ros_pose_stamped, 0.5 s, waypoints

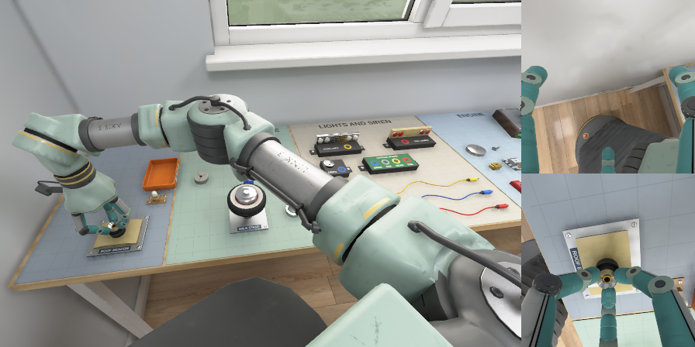R 553 66 50, 1 0 -100, 44 -90 1, 18, tips 0 -19 146, 14 9 147, -14 9 147. L 44 385 410, 52 34 -78, 85 -17 49, 142, tips 0 82 147, 71 -41 147, -71 -41 147. Base. Head -33 44. Camera 93 -43 524, 61 -39 -69, -54 -84 0
right_pose: {position: {x: 0.5529, y: 0.0660, z: 0.0501}, orientation: {x: 0.974, y: 0.225, z: 0.002, w: 0.002}}
right_gripper: {position: 0.0183}
right_thumb: {thumb_x: 0.0000, thumb_y: -0.0187, thumb_z: 0.1459}
right_index: {index_x: 0.0135, index_y: 0.0088, index_z: 0.1468}
right_middle: {middle_x: -0.0140, middle_y: 0.0088, middle_z: 0.1467}
left_pose: {position: {x: 0.0441, y: 0.3855, z: 0.4099}, orientation: {x: 0.694, y: 0.640, z: 0.326, w: 0.052}}
left_gripper: {position: 0.1421}
left_thumb: {thumb_x: 0.0000, thumb_y: 0.0820, thumb_z: 0.1466}
left_index: {index_x: 0.0711, index_y: -0.0410, index_z: 0.1465}
left_middle: {middle_x: -0.0711, middle_y: -0.0410, middle_z: 0.1465}
base: {forward: 0.0000, left: 0.0000, turn_left: 0.000}
head: {pan: -0.575, tilt: 0.761}

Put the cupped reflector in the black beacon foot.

right_pose: {position: {x: 0.5529, y: 0.0658, z: 0.0493}, orientation: {x: 0.974, y: 0.225, z: 0.002, w: 0.002}}
right_gripper: {position: 0.0331}
right_thumb: {thumb_x: 0.0000, thumb_y: -0.0245, thumb_z: 0.1459}
right_index: {index_x: 0.0215, index_y: 0.0127, index_z: 0.1469}
right_middle: {middle_x: -0.0210, middle_y: 0.0126, middle_z: 0.1468}
left_pose: {position: {x: 0.0443, y: 0.3854, z: 0.4099}, orientation: {x: 0.694, y: 0.640, z: 0.326, w: 0.051}}
